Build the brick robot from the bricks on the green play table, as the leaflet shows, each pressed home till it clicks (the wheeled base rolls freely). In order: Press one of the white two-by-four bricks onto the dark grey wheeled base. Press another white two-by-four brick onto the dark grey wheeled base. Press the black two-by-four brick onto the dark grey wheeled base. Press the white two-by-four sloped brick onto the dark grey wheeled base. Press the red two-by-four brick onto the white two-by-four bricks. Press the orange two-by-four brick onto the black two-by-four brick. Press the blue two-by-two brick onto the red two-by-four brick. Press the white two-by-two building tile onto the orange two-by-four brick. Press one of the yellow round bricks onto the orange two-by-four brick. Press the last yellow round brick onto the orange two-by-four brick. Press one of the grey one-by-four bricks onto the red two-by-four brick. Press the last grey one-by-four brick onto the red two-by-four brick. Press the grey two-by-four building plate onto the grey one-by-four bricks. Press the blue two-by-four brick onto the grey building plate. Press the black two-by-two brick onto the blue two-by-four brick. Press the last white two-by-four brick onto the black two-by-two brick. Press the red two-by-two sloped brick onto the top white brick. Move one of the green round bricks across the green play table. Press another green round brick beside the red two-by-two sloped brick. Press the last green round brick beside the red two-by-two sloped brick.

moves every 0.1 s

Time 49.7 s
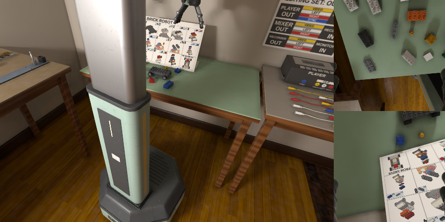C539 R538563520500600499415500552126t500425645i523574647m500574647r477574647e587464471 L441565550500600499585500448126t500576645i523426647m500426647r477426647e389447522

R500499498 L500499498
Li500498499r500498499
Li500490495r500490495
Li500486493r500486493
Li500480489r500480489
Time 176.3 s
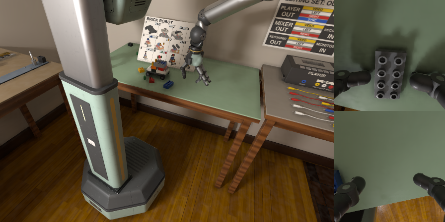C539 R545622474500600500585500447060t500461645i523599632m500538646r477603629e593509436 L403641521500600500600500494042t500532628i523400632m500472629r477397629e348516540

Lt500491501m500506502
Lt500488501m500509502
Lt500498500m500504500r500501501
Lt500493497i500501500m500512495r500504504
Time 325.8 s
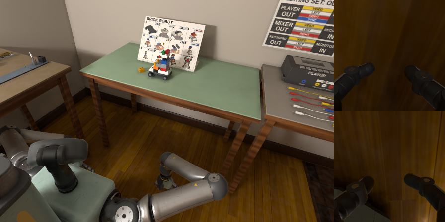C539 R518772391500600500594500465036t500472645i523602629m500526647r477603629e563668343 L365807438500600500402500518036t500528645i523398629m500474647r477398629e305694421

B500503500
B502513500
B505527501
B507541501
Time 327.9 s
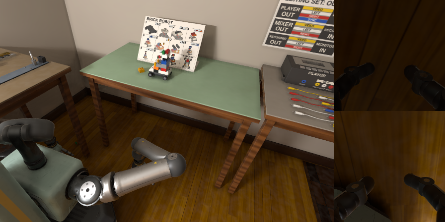C539 R478772414500600500594500466036t500472645i523602629m500526647r477603629e524668366 L314807470500600500400500503036t500528645i523398629m500474647r477398629e262693437

L472500537500486500500
L479500537500486500500
L489501537501486501500
L498502538501486501500e520499524
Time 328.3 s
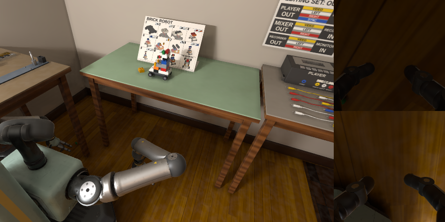C539 R478772414500600500594500466036t500472645i523602629m500526647r477603629e524668366 L305808486500600500402500482036t500528645i523398629m500474647r477398629e264693441

L508502538500485500500
L517501539500485500500
L524502537500485500500
L530503537501485500500
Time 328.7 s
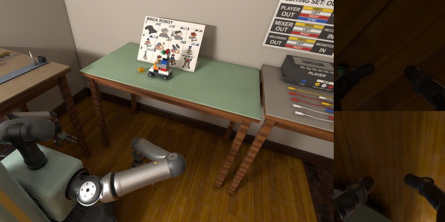C539 R478772414500600500594500466036t500472645i523602629m500526647r477603629e524669366 L310809501500600499407500462036t500528645i523398629m500474647r477398629e277695453

L535503538501485500500
L535503535501486500500
L523501522501492500500
hold
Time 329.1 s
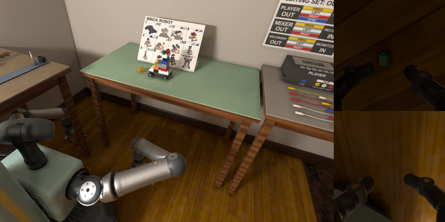C539 R478772414500600500594500466036t500472645i523602629m500526647r477603629e524669366 L324811517500600500418500443036t500528645i523398629m500474647r477398629e293699462

L500498500500500500500
hold
hold
L502511503507497505500t500498500m500502500e504502501
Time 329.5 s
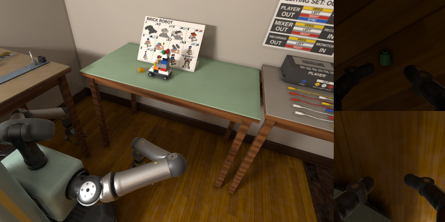C539 R478772414500600500594500466036t500472645i523602629m500526647r477603629e524669366 L325810517500600500418500443036t500528645i523398629m500474647r477398629e293699463

L503521506512495509500
L502522504509497506500t500493498i500502501m500510497r500502501
L501518502t500499500i500500499m500501500r500500499
L500513500t500498500i500499499m500502500r500499499
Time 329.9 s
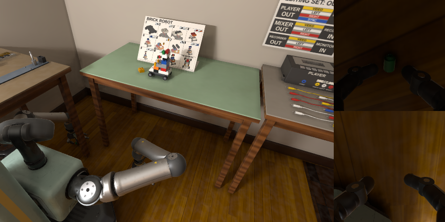C539 R478772414500600500594500466036t500472645i523602629m500526647r477603629e524668366 L325820519491599511421500439026t500524644i523399630m500480645r477399630e296703463

L500509500t500491497i500502502m500513496r500502502
L500505500t500500501i500499500m500500501r500499500
L501503500t500497499i500500501m500505499
Lt500503502i500498499m500493503
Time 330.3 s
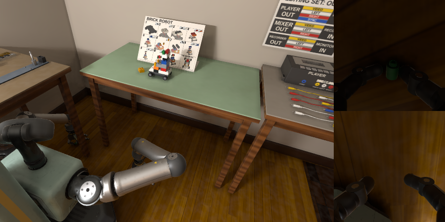C539 R478772414500600500594500466036t500472645i523602629m500526647r477603629e524668366 L325822519491599511421500439020t500521644i523398630m500483645r477398630e297705463

L500502499t500503502
hold
Lt500503502
Lt500504502m500497501
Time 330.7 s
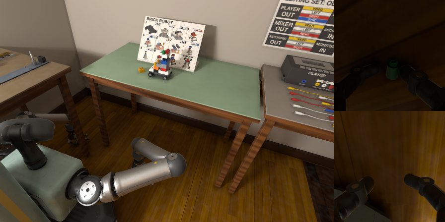C539 R478772414500600500594500466036t500472645i523602629m500526647r477603629e524668366 L325822519491599511421500439023t500521644i523399630m500481646r477398629e297705463

Lm500497500
Li500498498m500497500
Lt500499501m500502500
L498502498t500496500m500505500
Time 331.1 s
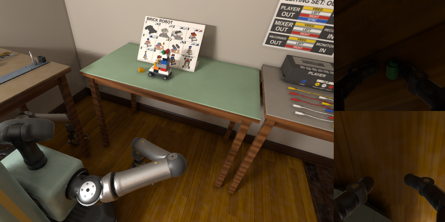C539 R478772414500600500594500466036t500472645i523602629m500526647r477603629e524668366 L325822519491599511420500439026t500522645i523399631m500478647r477398629e297704464

Lt500495500
L498502498t500495500i500498498m500505500
Lt500496500m500505500
Lt500496500m500505500
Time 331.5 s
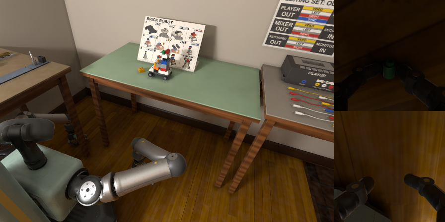C539 R478772414500600500594500466036t500472645i523602629m500526647r477603629e524668366 L325822518491599511421500439018t500518645i523399631m500483647r477398629e296704463

Lt500495500m500506500
Lm500506500
L501502500t500495500
Lt500498499i500498498m500504498
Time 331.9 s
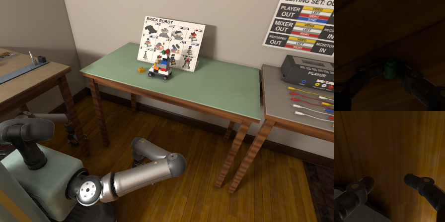C539 R478772414500600500594500466036t500472645i523602629m500526647r477603629e524668366 L325822518491599511421500439013t500517646i523399631m500486648r477398629e296704463

Lt500492497i500500499m500512495r500502501
Lt500486494i500503502m500520490r500505504
L501502500t500484493i500506504m500522489r500506505
L501500500i500506504r500506505
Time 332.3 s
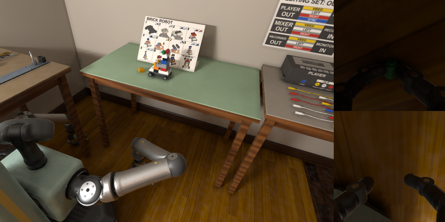C539 R478772414500600500594500466036t500472645i523602629m500526647r477603629e524668366 L324822518491599511421500439010t500516645i523404635m500489646r477401632e296704463

Li500504503r500506505
L501497500t500484493i500501501r500506505
L501495500t500485494r500507505
L500492500i500499499m500520491r500506504
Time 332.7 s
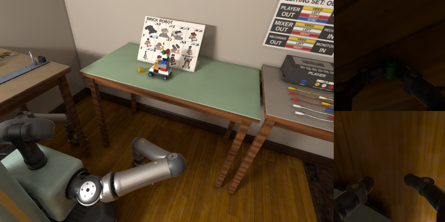C539 R478772414500600500594500466036t500472645i523602629m500526647r477603629e524668366 L325821518492599511420500439009t500516645i523411640m500489646r477408638e296704463

L500491500t500489496m500513494r500504502
L499491500t500493498i500501500m500509497r500503502
Li500503502r500504502
L500498500i500505503r500505503
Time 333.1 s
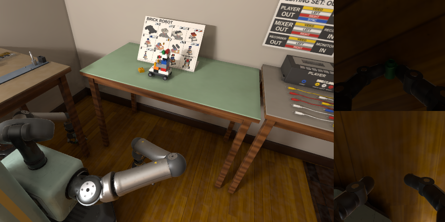C539 R478772414500600500594500466036t500472645i523602629m500526647r477603629e524668366 L325818518492599512421500439010t500516645i523412640m500488647r477413641e294702463

Li500505503m500510496r500503501
Li500502501r500503501
L497496497499500500500i500501500r500502501
L486488488496502498500i500501500r500504502
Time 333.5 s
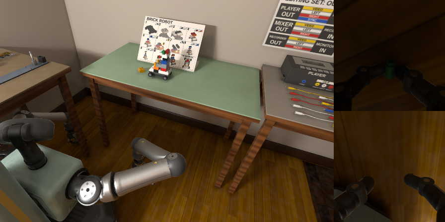C539 R478772414500600500594500466036t500472645i523602629m500526647r477603629e524668366 L324818518492599511420500439010t500516645i523416643m500488647r477418643e294702463

L475482480494507495500
L470482473492513495500t500492497i500503502m500512495
L472486470493517496500t500490496i500504502m500514494r500502501e470486482
L474490466496517498500t500488495m500516493e470486479
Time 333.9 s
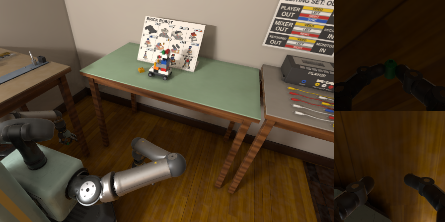C539 R478772414500600500594500466036t500472645i523602629m500526647r477603629e524669366 L313811507499600502411500454010t500516645i523418644m500488647r477421645e280696455

L477493462499515499500t500487494i500501500m500518491
L482496461500515500500t500486494i500501500m500521490r500501500
L487498459499515500500t500489495i500502500m500517492
L496498461499514500500t500493497i500503501m500510496r500501500
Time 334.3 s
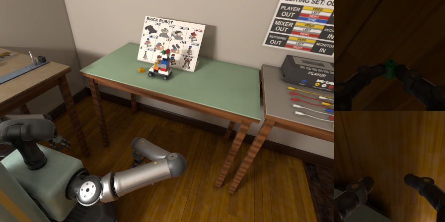C539 R478772414500600500594500466036t500472645i523602629m500526647r477603629e524668366 L305809490500600500403500477009t500515645i523421645m500488646r477422645e266693443

L505498463500513500500
L513498463500513500500
L519498465500513500500
L525498466500513501500i500499500
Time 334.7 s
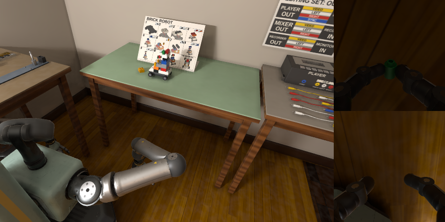C539 R478772414500600500594500466036t500472645i523602629m500526647r477603629e524668366 L309808474500600501400500497010t500515645i523423645m500488647r477423645e261693437

L530498467499512501500
L534498468499512500500e511501514
L532497472500511499500e512500514
L518498485500506499500
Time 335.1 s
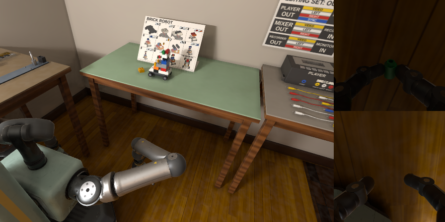C539 R478772414500600500594500466036t500472645i523602629m500526647r477603629e524668366 L323807460500600501401500515010t500515645i523422645m500488647r477423645e265694441

L505499495
hold
hold
B500498500
